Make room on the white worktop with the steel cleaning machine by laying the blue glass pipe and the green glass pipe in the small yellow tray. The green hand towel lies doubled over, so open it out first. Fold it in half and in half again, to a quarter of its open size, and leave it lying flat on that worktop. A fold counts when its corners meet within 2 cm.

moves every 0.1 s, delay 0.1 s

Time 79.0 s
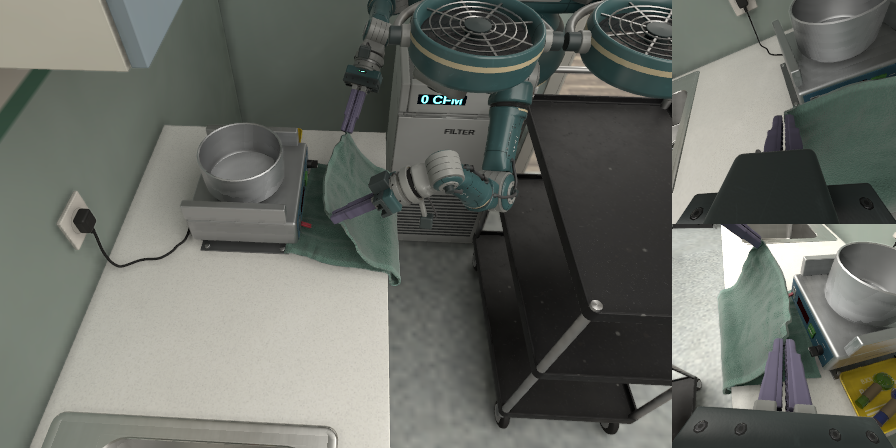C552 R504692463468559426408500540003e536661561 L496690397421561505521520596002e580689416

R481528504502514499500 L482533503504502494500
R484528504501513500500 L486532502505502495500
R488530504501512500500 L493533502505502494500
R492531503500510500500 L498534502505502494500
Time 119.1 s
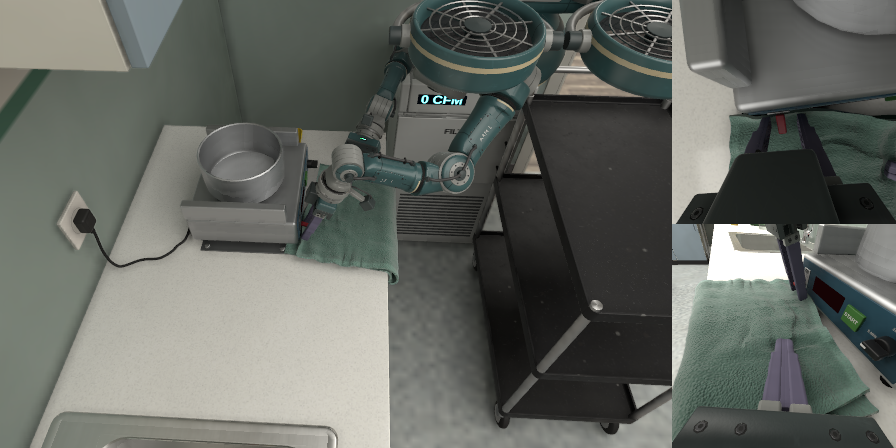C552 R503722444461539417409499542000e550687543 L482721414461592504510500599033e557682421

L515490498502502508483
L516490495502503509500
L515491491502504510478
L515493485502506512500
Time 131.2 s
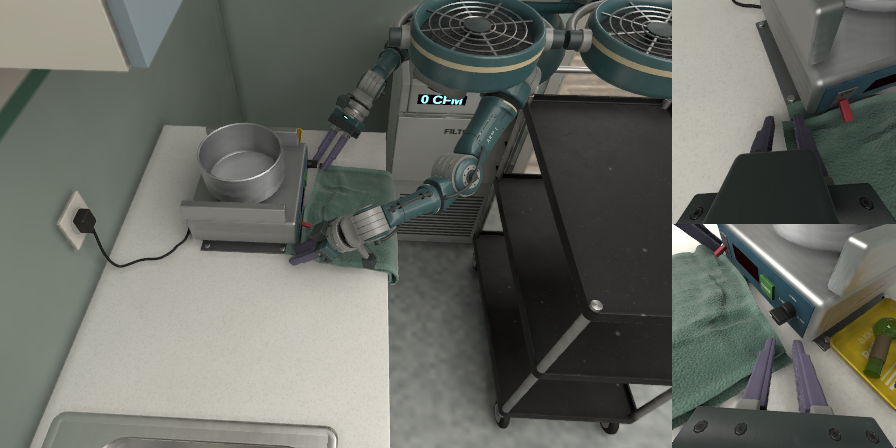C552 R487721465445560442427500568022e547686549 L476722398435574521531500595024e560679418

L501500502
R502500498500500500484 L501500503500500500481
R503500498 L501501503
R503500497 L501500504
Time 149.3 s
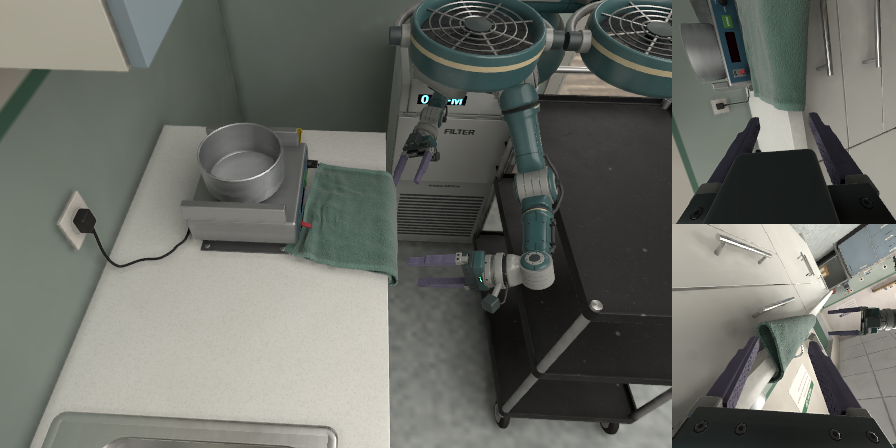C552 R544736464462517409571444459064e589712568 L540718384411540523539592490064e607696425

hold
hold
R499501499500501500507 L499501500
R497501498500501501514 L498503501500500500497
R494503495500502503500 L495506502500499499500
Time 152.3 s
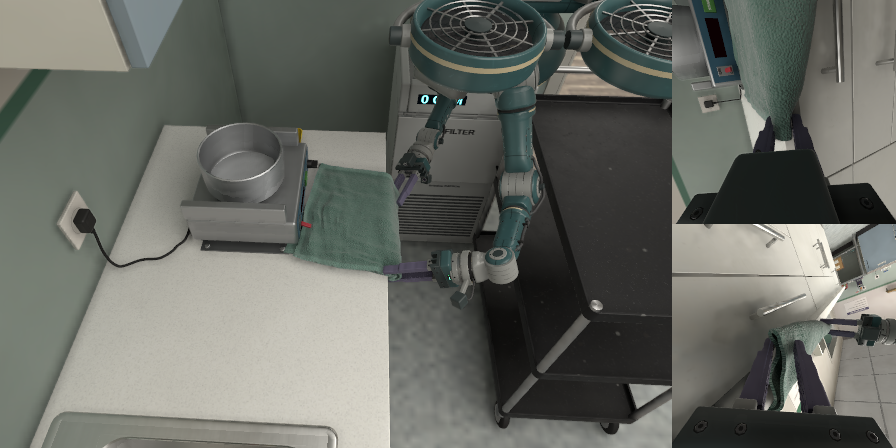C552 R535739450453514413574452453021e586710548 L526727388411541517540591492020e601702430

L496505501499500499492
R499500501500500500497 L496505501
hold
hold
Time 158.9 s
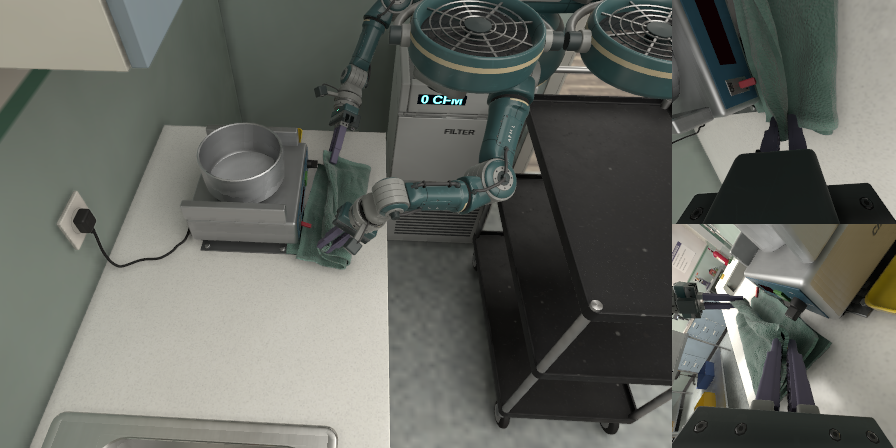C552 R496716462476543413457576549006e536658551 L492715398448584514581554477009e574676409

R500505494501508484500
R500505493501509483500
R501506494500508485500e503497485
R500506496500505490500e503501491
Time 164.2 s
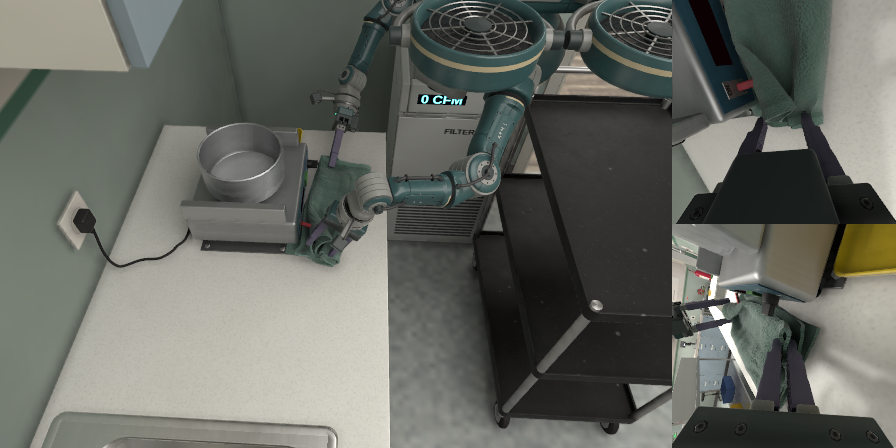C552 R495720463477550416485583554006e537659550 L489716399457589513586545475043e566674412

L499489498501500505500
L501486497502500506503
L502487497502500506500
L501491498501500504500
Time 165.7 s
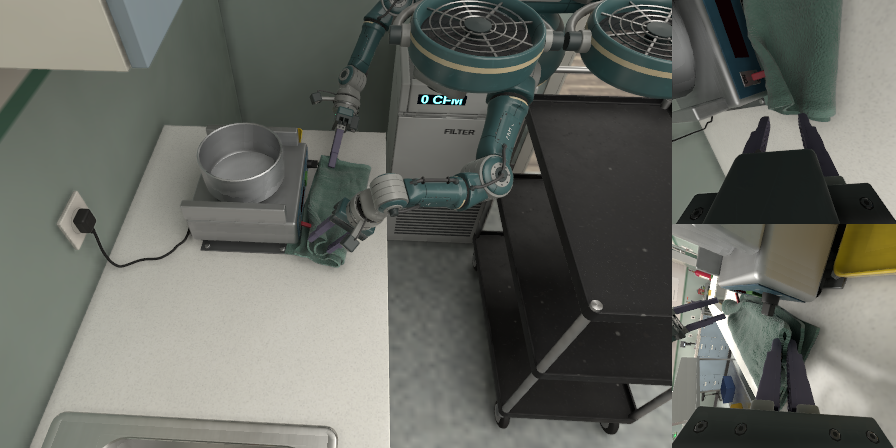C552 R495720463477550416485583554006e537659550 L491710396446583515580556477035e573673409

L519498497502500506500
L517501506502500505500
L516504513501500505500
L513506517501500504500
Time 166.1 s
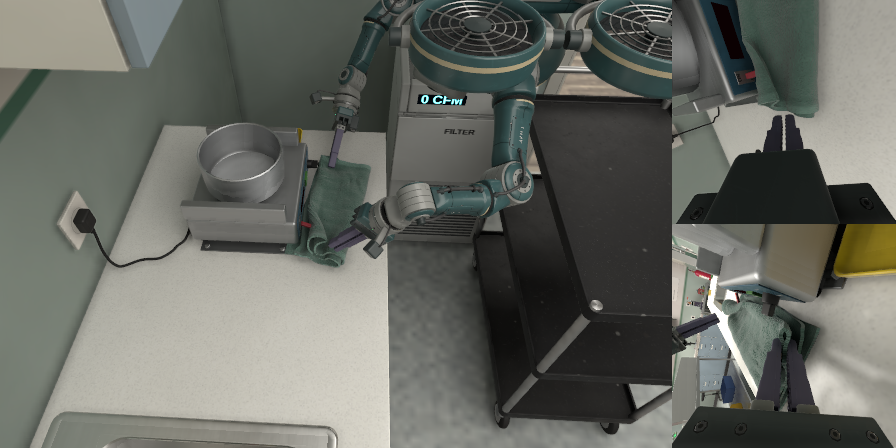C552 R495720463477550416485583554006e537659550 L498709395439578517575563479003e583678408

L510506517501500504500
L503508514
L496511511
L490512508
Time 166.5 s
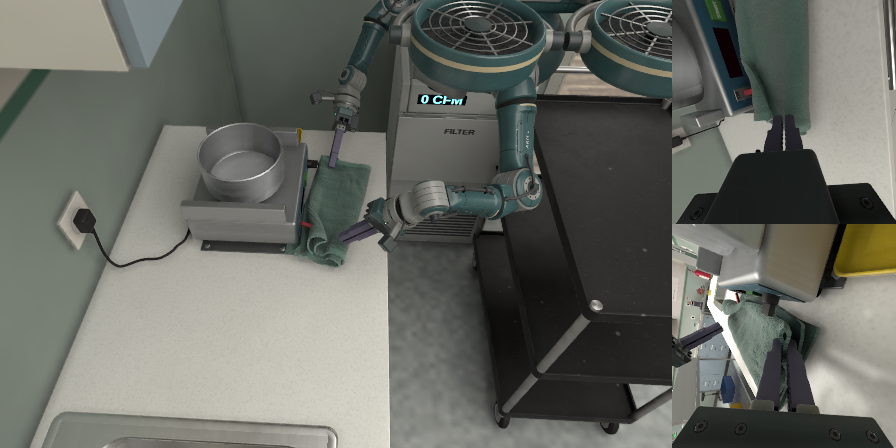C552 R495720463477550416485583554006e537659550 L502712402435574518571567480003e590685412

L488511505
L489509503
L493507501
L500504500
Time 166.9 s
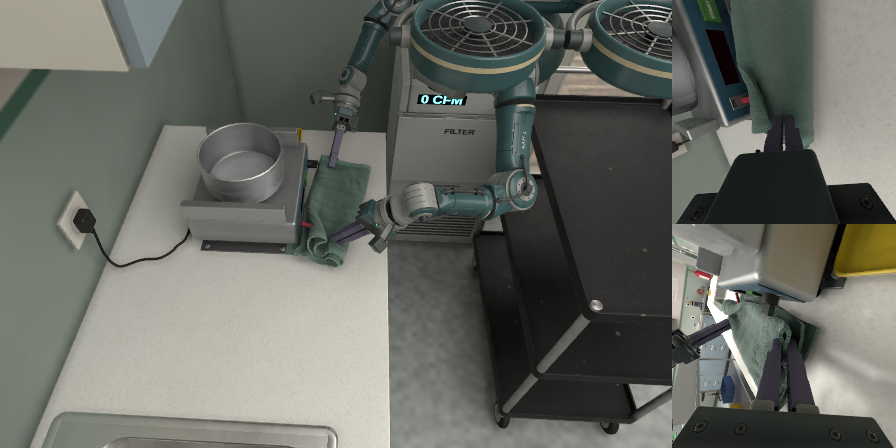C552 R495720463477550416485583554006e537659550 L499716404435574518571567480003e587686412

L507502498
L512501497
L513501497
L513501497
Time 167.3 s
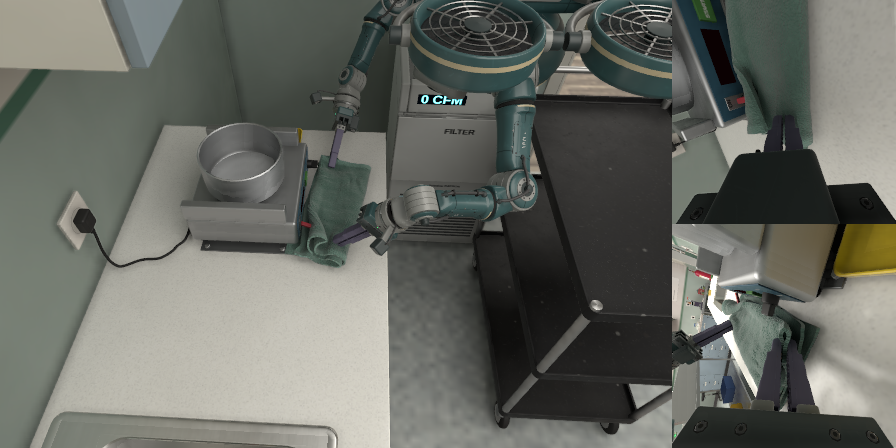C552 R495720463477550416485583554006e537659550 L500717403435574518571567480003e589686413

L513500497
L512499497
L510498498
L505496500
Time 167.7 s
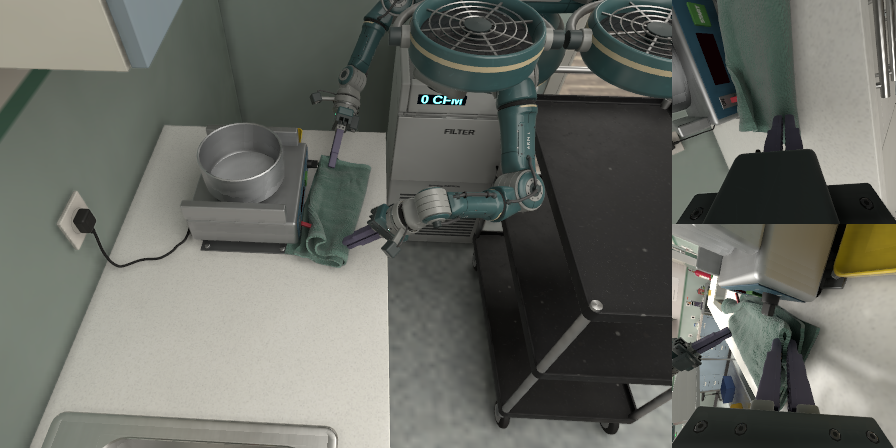C552 R495720463477550416485583554006e537659550 L505717402435574518571567480003e593687413

L500493502
L494492503
L490492504
L486495504
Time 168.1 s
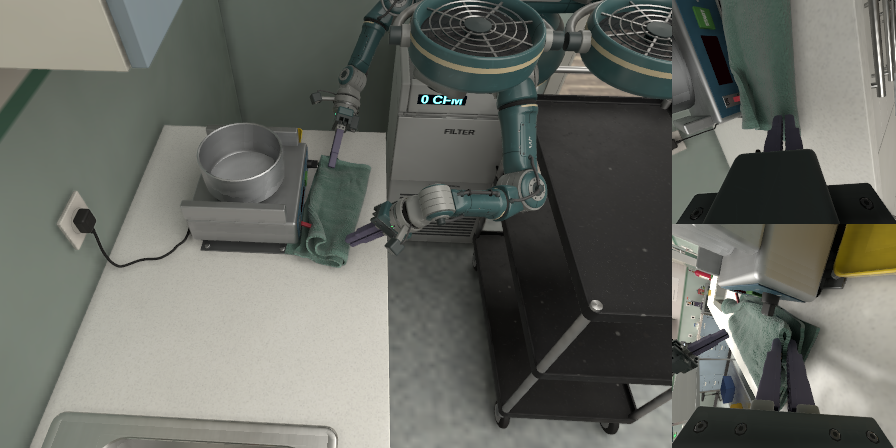C552 R495720463477550416485583554006e537659550 L506715402435574518571567479003e593687413

L484498504
L482499504e488492495
L482499505
L482500504
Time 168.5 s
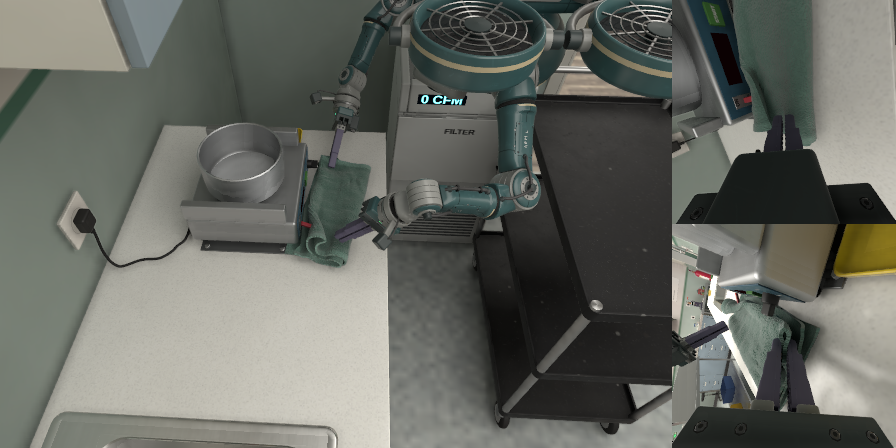C552 R495720463477550416485583554006e537659550 L499713404435574518571567479003e588684411

L483501502
L486500500
L490497497
L495491494
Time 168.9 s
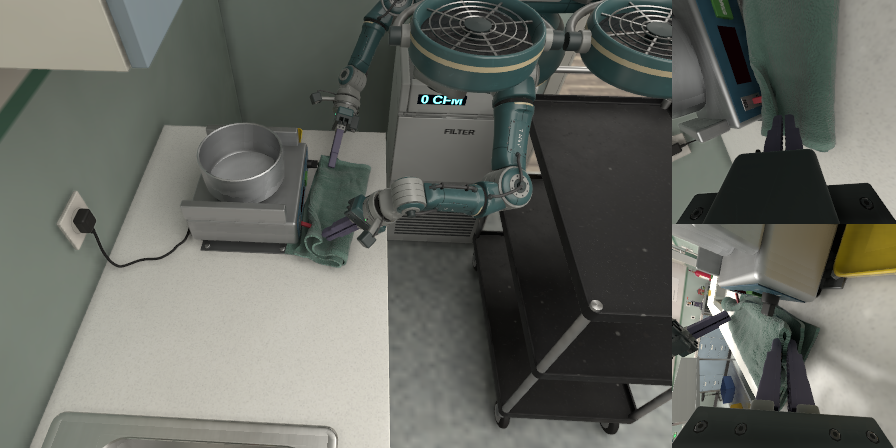C552 R495720463477550416485583554006e537659550 L493713405435574518571567480003e583682410

L499487492
L501488493
L501493495
hold
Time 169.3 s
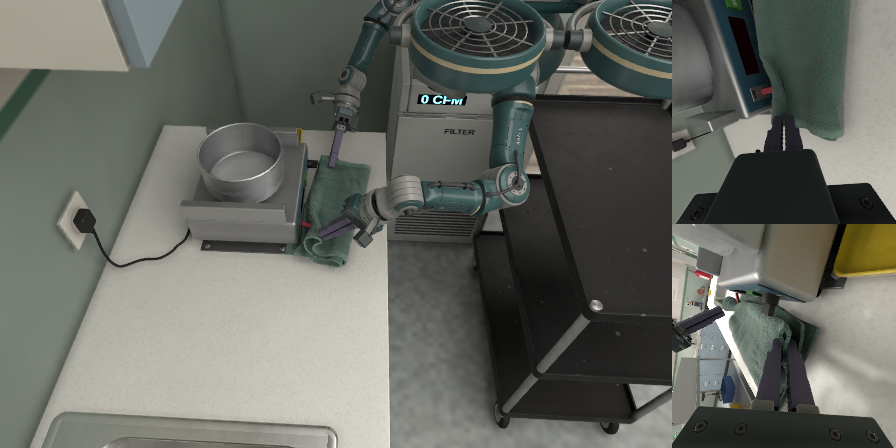C552 R495720463477550416485583554006e537659550 L491710403435574518571567480003e581679409

hold
hold
L502501500501500501500
R500499500 L505502500
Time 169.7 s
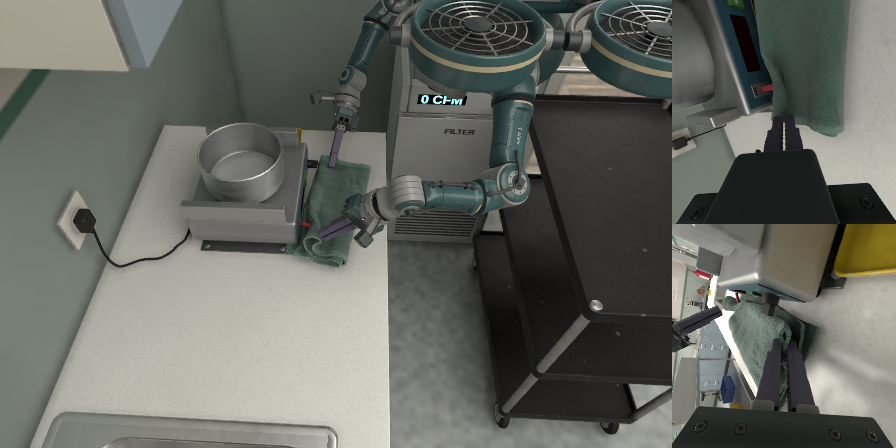C552 R495720463477550416485583554006e537659550 L492709402435574518571567480003e581679409

R500498500500498502500 L509505501500500502500
R500497500500497503500 L512508502500500502500
R501497500499497504500 L513511502501500502500
R501496499499498504500 L510512501
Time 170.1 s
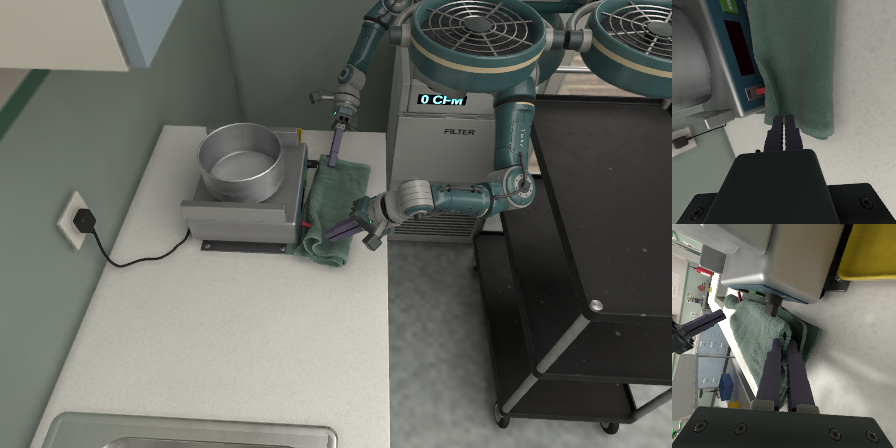C552 R495719463478549416482583553006e537658550 L495711402433572518569569480003e585682410

R501496499499498504500 L506514501
R502496499500497504500 L503515501
R505495499499495506500 L504512501
R508494498499494507500 L508508500
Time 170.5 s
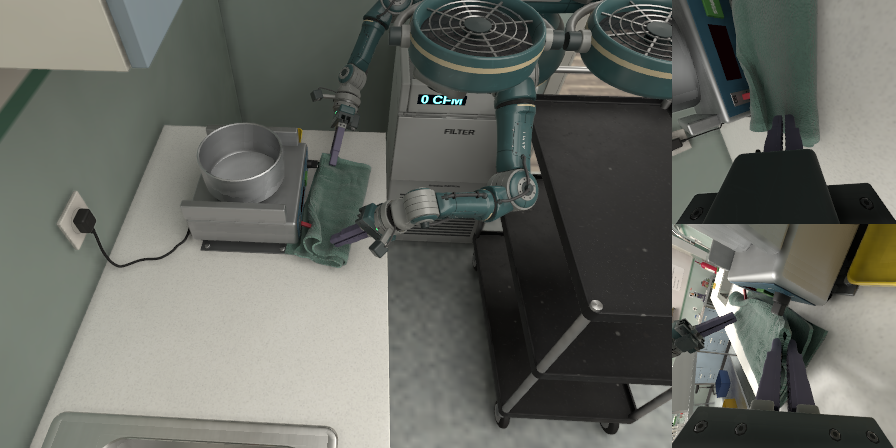C552 R496718463478547415476582552006e537659551 L498716403433572519569570481003e588685412

R510494498498494509500 L511504499
R512495497498493509500 L512501498
R513496498498493508500 L512500497
R513496497498494507500 L512500497
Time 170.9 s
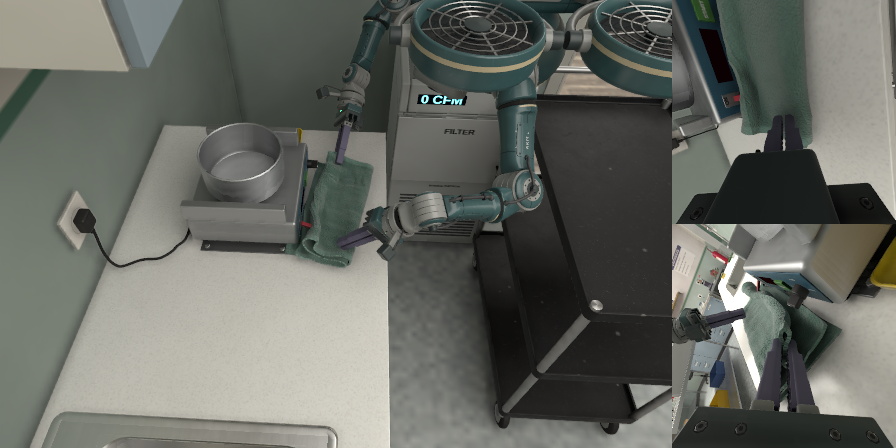C552 R500716462480543412461579547006e536660555 L502718402433572519569570481003e591687413

R512499497499496504500 L512501497
R511501498499498500500 L512500498
R511502498 L512500498
R511503498 L511499498
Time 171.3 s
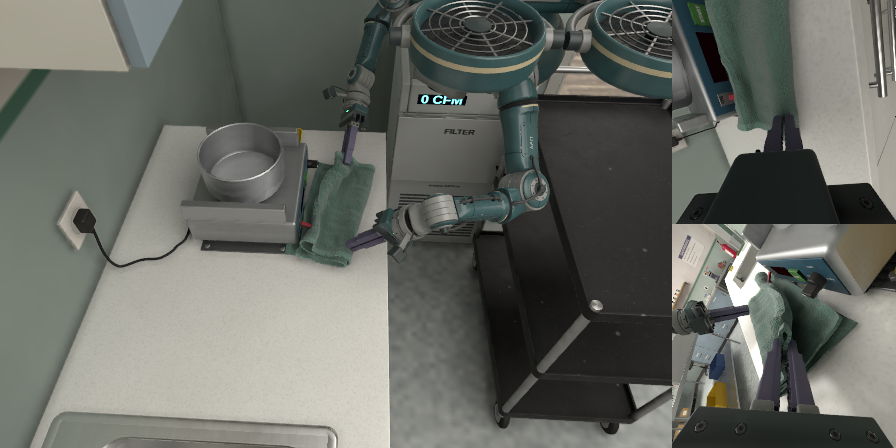C552 R505715461483541410456578544006e536662557 L507718401433572519569570481003e595688414

R508503498500500499500 L507495497
R505502499 L501489497
L496486496
L494484496
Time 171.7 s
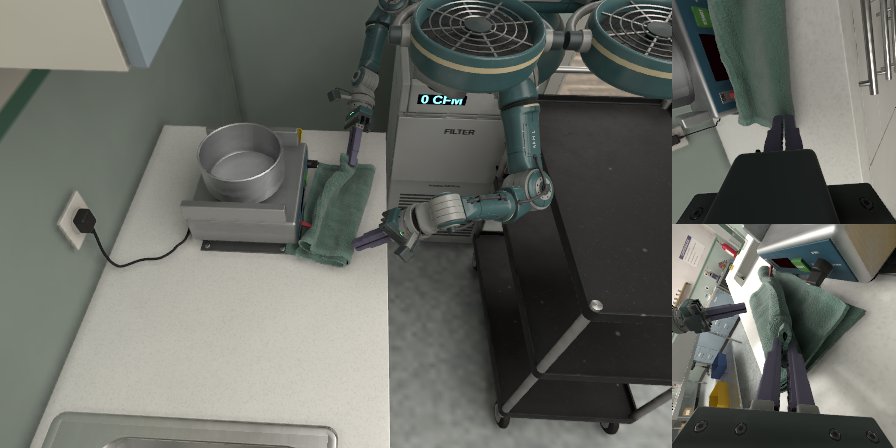C552 R507716460483541410456579544006e537665559 L509716400433572519569570481003e597687414

L495488497
L497492498
R500500500
L500498500
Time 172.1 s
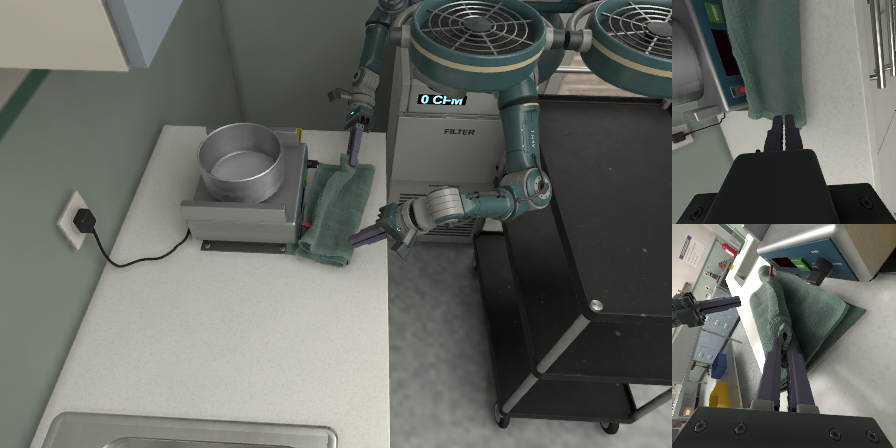C552 R508716460483541410456579544006e537665559 L507711399433572519569570481003e595685412

hold
hold
hold
L497500502
L492499504499499499500
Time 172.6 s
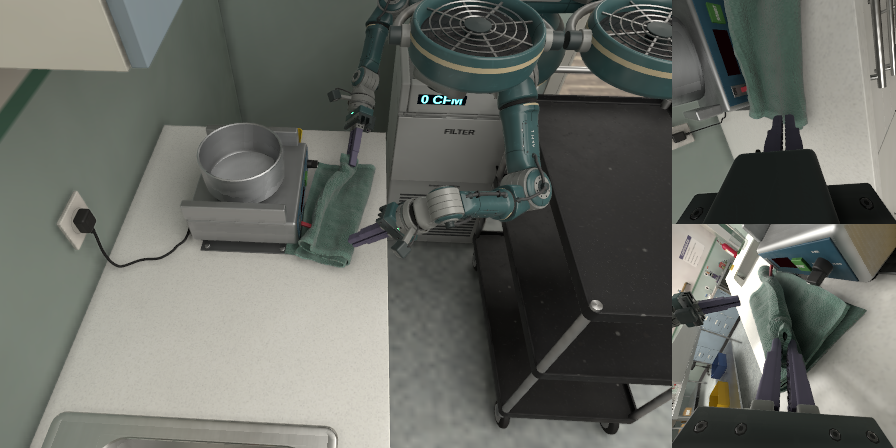C552 R508716460483541410456579544006e537665559 L507710399433572519569570481003e595685412

L484496509499498497500
L478495513499497495500
L474494515499496494500
L473494514499495494500
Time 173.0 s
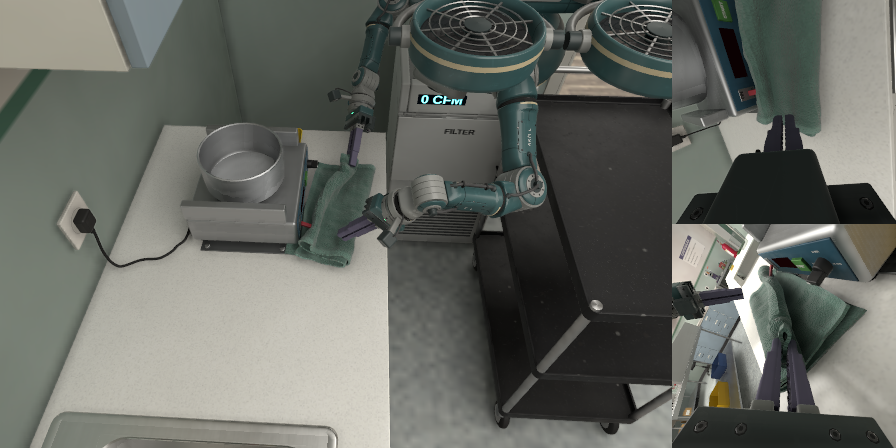C552 R508716460483541410456579544006e537665559 L500709403436575516573566482003e590682410

L473496512499496494500
R500500500500500499500 L475499508499496493500
R497500500500501498500 L477502504499496493500
R494500501501502497500 L479503502498496494500
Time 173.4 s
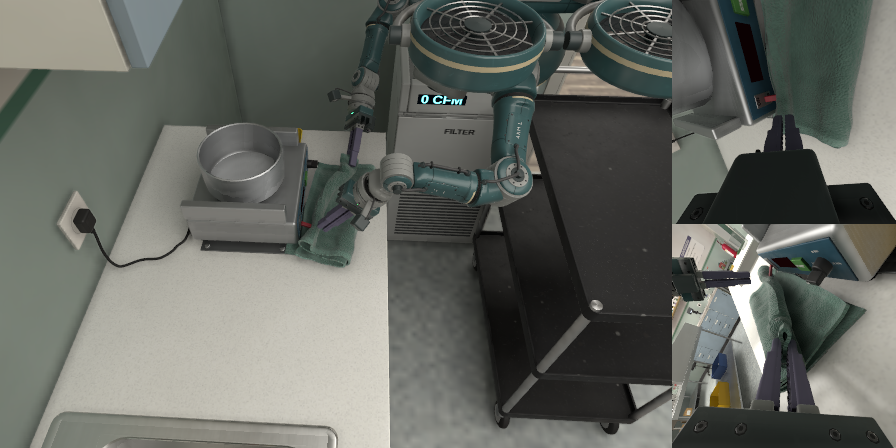C552 R507716460483541410457579544006e537665559 L490708407443581511580558485003e580673407

R491500502501503496500 L484507503499498496500
R489500503502505495500 L489511503
R488500502502505495500 L495515501500500499500
R488501501502505495500 L497516500
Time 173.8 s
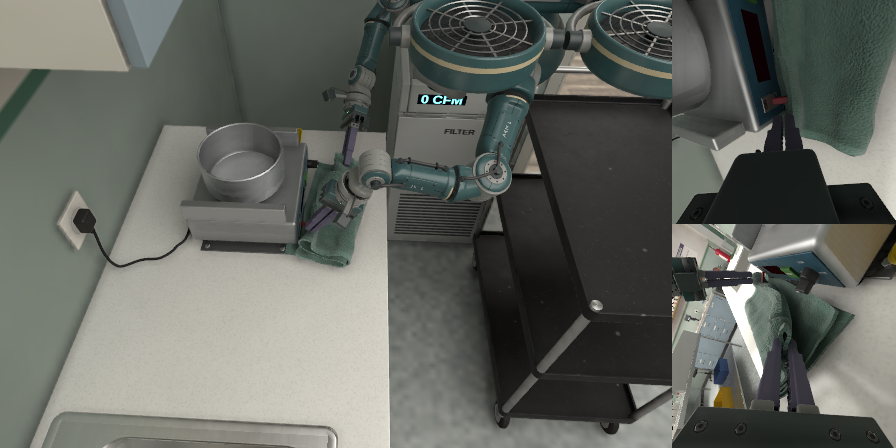C552 R504716461481544412464581547006e536662557 L484711408447584509583554487003e570673409

R488502502501506494500 L498516500
R489503502501506493500 L498516500
R490504502501506493500 L499513500
R490504502501505493500 L499508500
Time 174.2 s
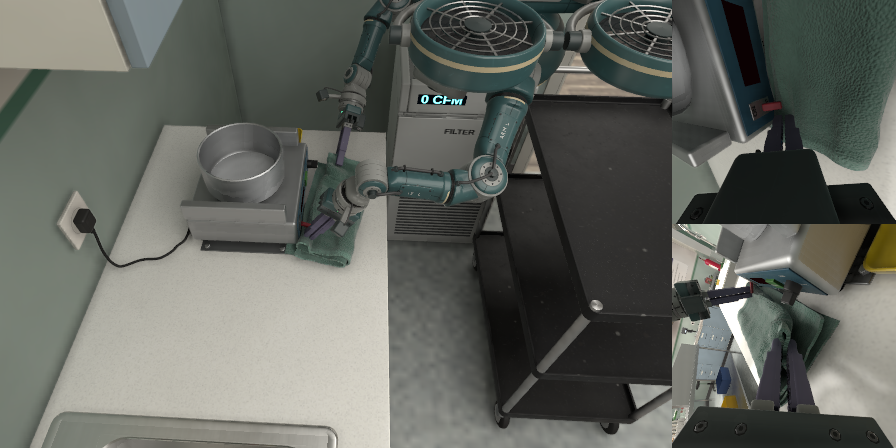C552 R499717462479547414475582551006e536659553 L483718408447584509583554487003e570675411

R490504502501505493500
R491504502501505493500
R493503501500504495500
R496502501500503496500
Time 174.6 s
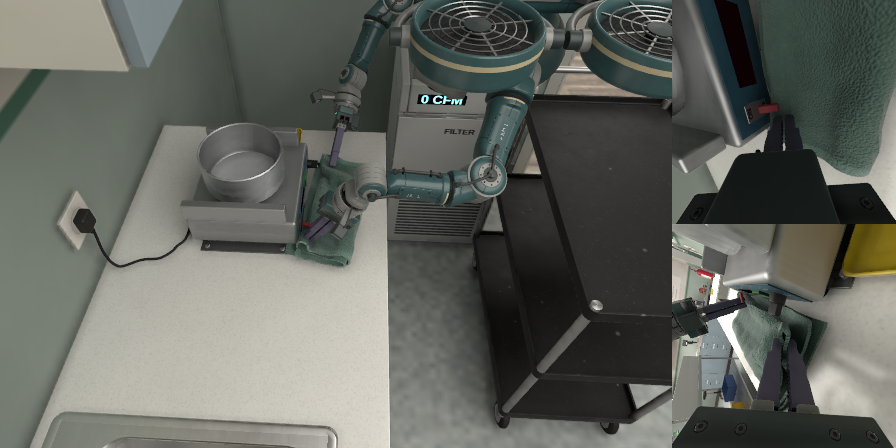C552 R495719462477550416486584553006e537657549 L483719408447584508583554487003e570676411

R498501501
hold
hold
hold
L501497500500501501500
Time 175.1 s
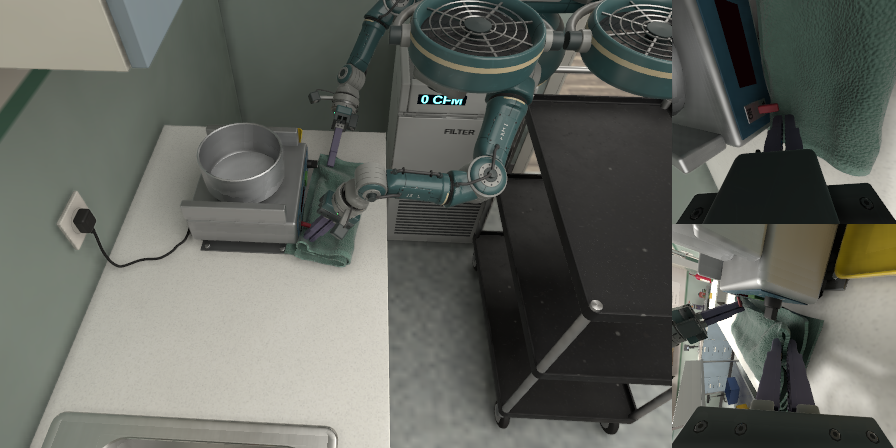C552 R495719463477550416489584553006e537657548 L483719408447584508583554487003e570676411

L502493499500502502500
L505489498500503503500
L507488496501504504500
L511491491501505504500
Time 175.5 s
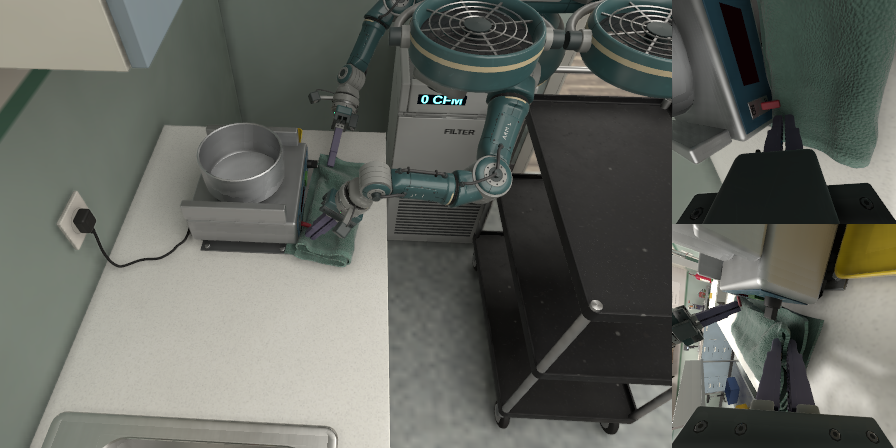C552 R495719463477550416489584553006e537657548 L485716407445583510581556484003e571675410

L514496486501506504500
L514500484501505504500
L513503484501504504500
L509508489
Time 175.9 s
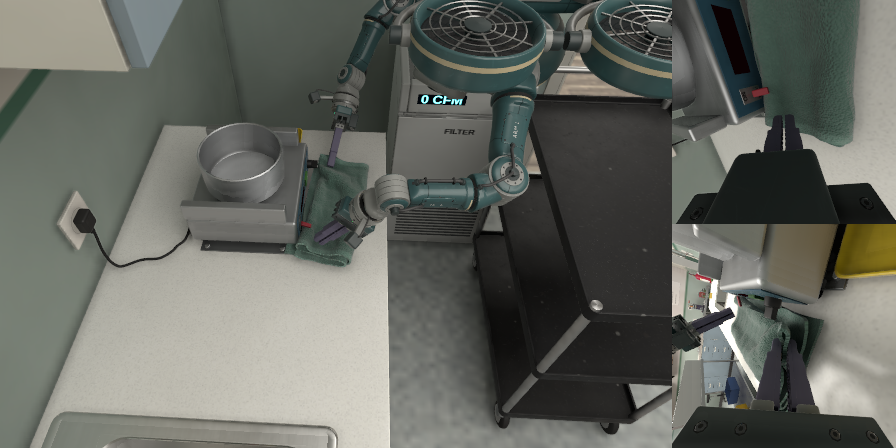C552 R495719463477550416489584553006e537657548 L490715402441579515577561480003e578672407

L505513494500501501500
R500500500 L501513498
L500510499
L501506499
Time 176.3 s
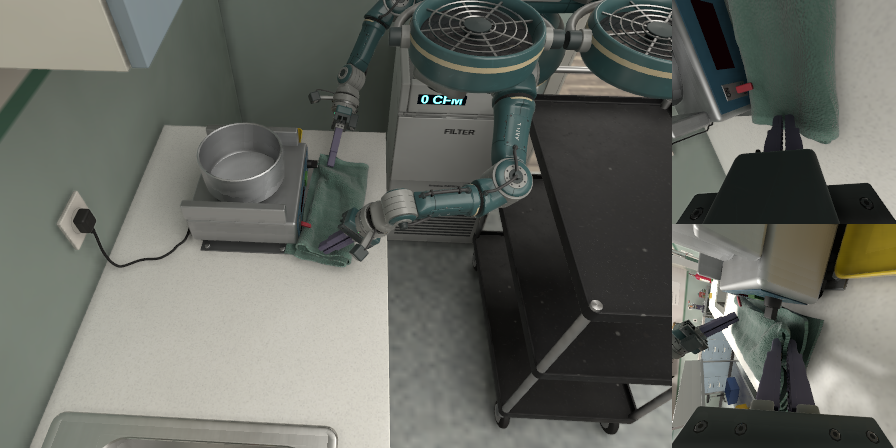C552 R495719463477550416489584553006e537657548 L492719400440578517575562479003e580674407

L502504499
L504502499
L506501499
L507501499
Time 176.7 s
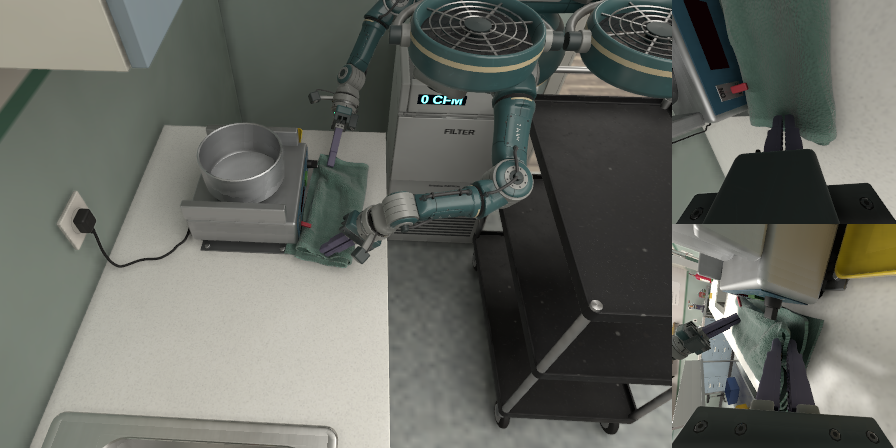C552 R495719463477550416489584553006e537657548 L492720399440578516575562479002e581675407

L507500499
L506498499
L505495499
L503489499
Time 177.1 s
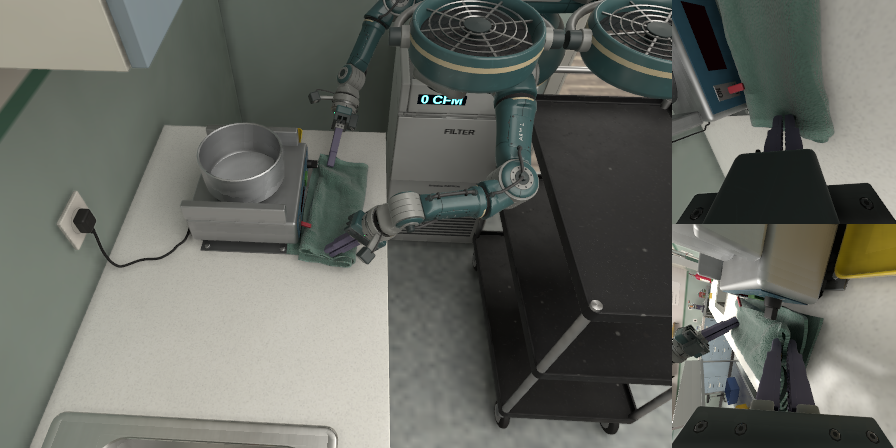C552 R495719463477550416489584553006e537657548 L495719399440578516575562479003e583675407

L500485499
L493485498
L487489496
L480494493
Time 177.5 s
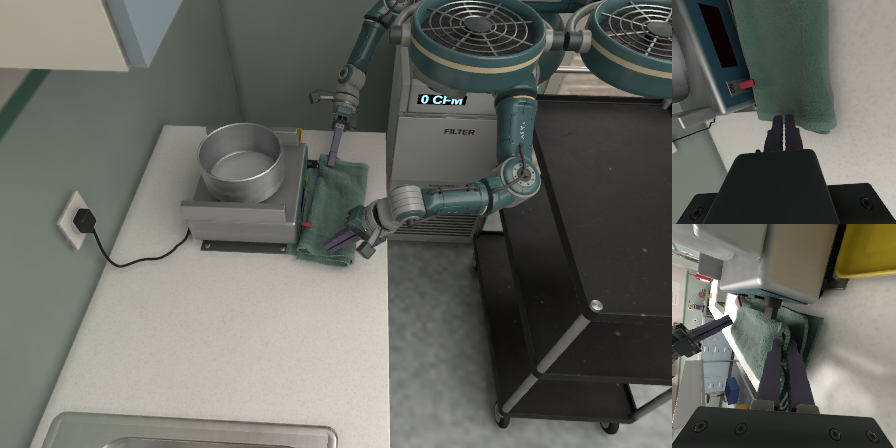C552 R495719463477550416489584553006e537657548 L494714398440578516575562479003e583672406

L476497491
L477498491
L482499494500500500500
L489499497
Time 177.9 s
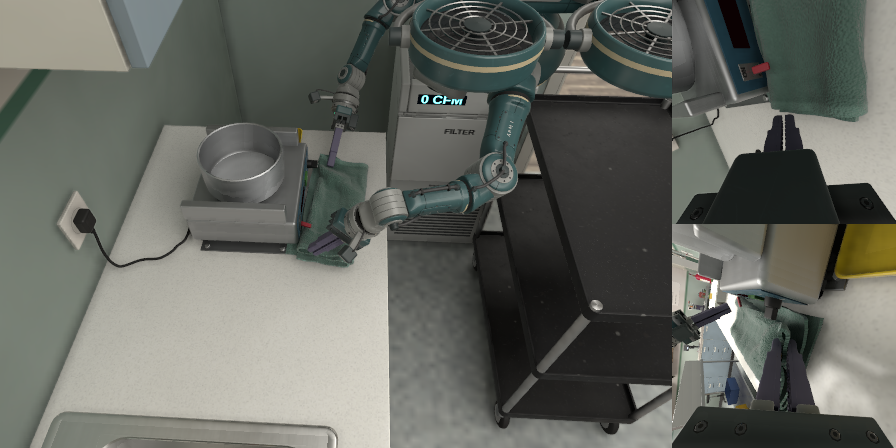C552 R495719463477550416489584553006e537657548 L485713395440578517575562479003e573671408

hold
hold
hold
hold
L498503500500500501500
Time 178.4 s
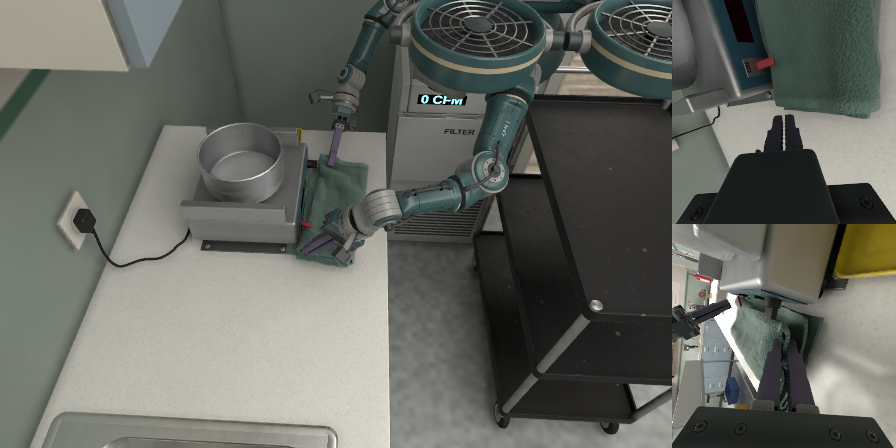C552 R495719463477550416489584553006e537657548 L484713395440579517576562479003e569672409

L496506500501501502500
L493511501501501503500
L492513501501501504500
L492514501501501504500
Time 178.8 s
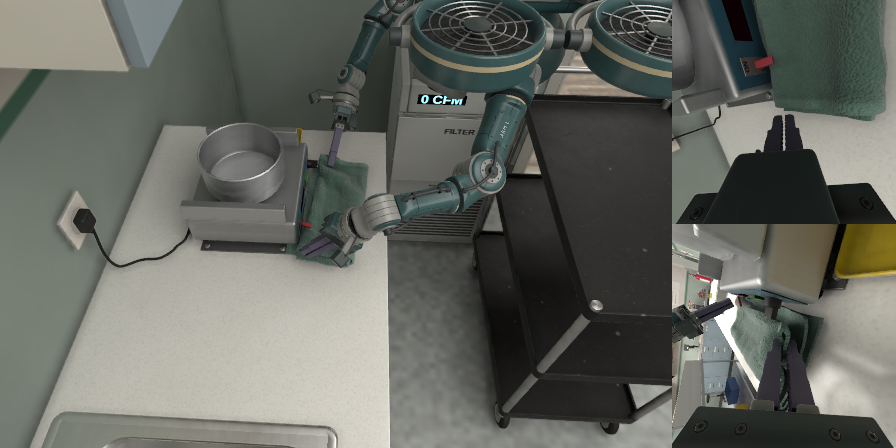C552 R495719463477550416489584553006e537657548 L482715395439577518574564478003e568673410

L494512500501501503500
L496509500
L498508500500500501500
L498507500
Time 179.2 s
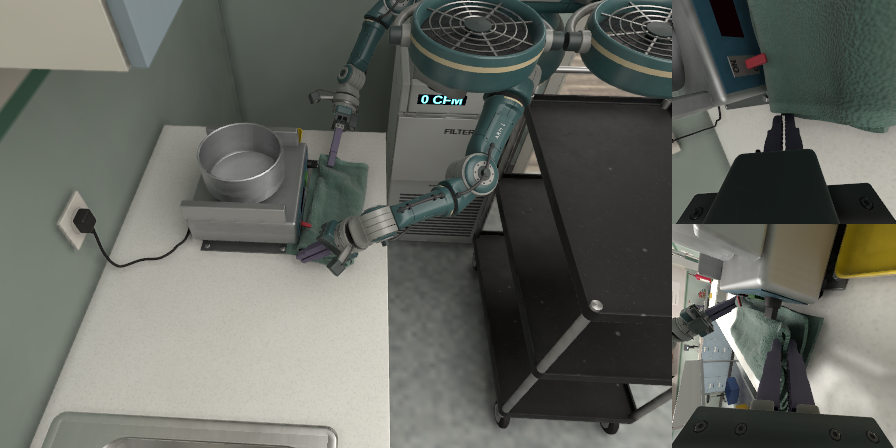C552 R495719463477550416489584553006e537657548 L479720395436574520571567478003e565675413

L498506500
L496503501
L495501502
L494500502
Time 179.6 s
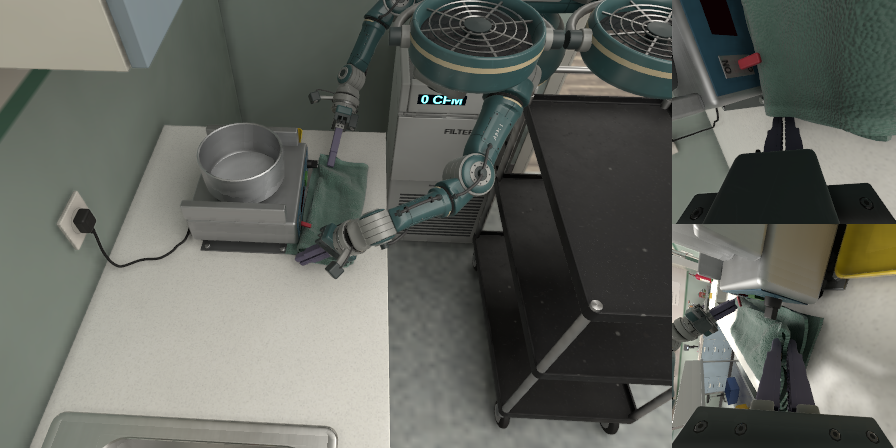C552 R495719463477550416489584553006e537657548 L479722395435574520571568478003e564676414

L494500502
L494500502
L494501502
L494500503
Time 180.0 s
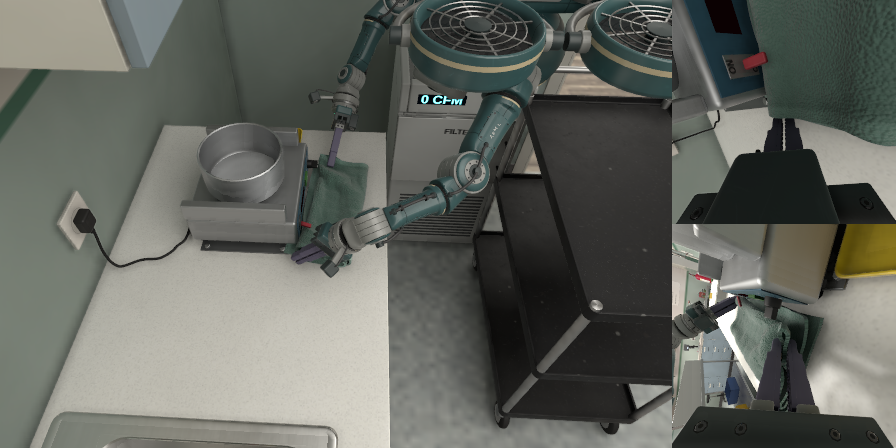C552 R495719463477550416489584553006e537657548 L476722396435574520571567478003e561676415

L495500503
L496500502
L497501501
L498500501
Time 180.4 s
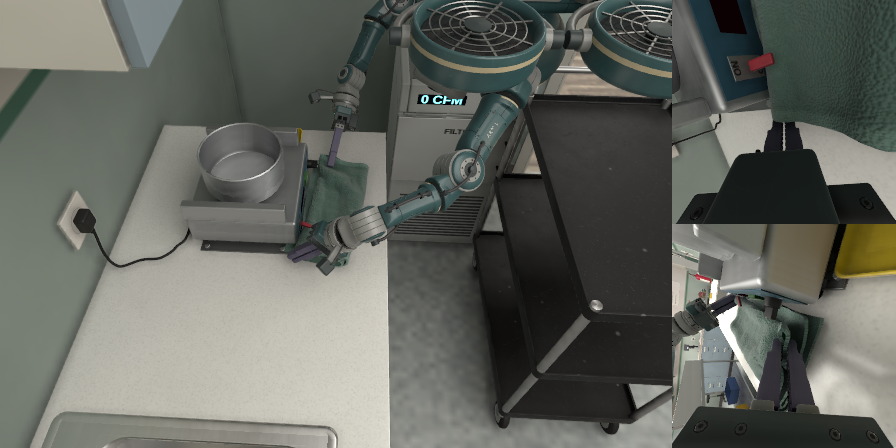C552 R495719463477550416489584553006e537657548 L474722397435574519571567478003e559675416

hold
hold
hold
L500498500
L500495500
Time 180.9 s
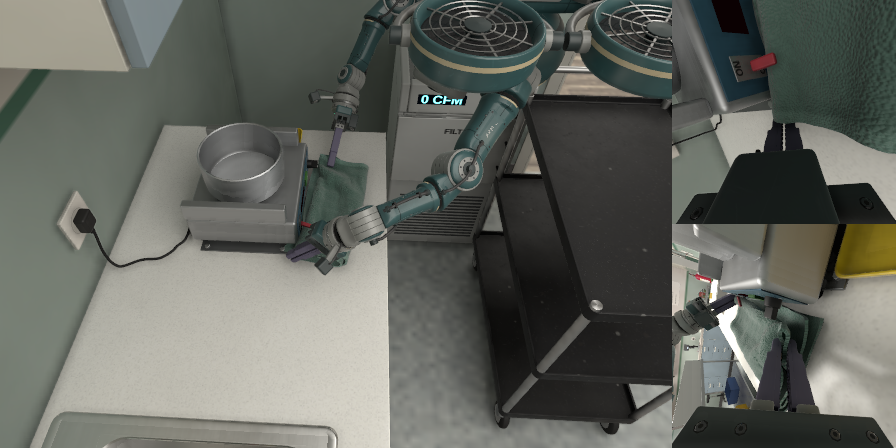C552 R495719463477550416489584553006e537657548 L474722397435574520571567478003e559675416

L500491500
L501489500
L505486501500499499500
L509484502
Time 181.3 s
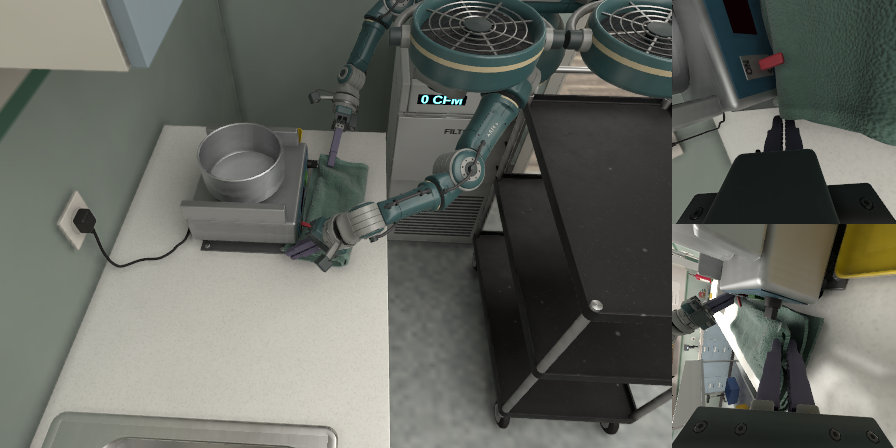C552 R495719463477550416489584553006e537657548 L474719397435574519571567478003e560674415

L513481504499499498500
L517482505499499498500
L520487506e526492485
L521493506501500499500e527489486
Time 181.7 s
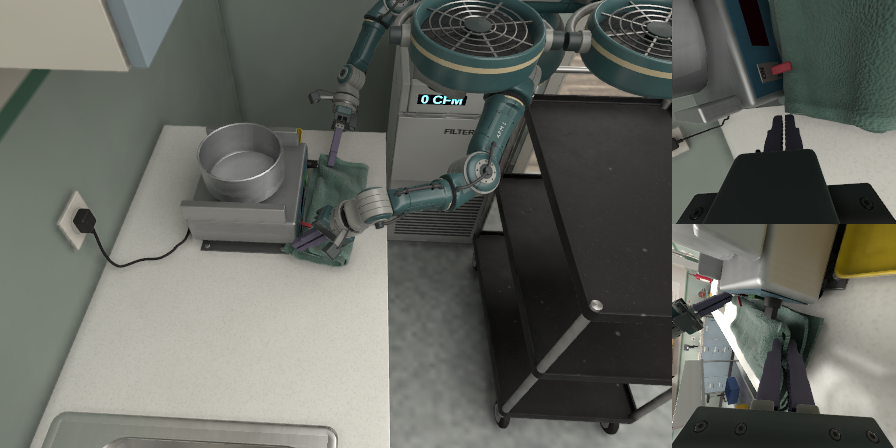C552 R495719463477550416489584553006e537657548 L479712398437576517573565479003e567673411

L518497505e522489489
L514499504e517493493
L508500503
hold
